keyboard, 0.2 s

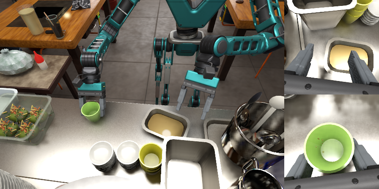R -228 565 393, -5 78 -62, -100 0 8, 69. L 133 466 320, -29 77 -57, -89 0 46, 70. Camera 591, -4 76 65, 100 5 0

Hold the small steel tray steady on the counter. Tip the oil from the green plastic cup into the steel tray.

R> z25
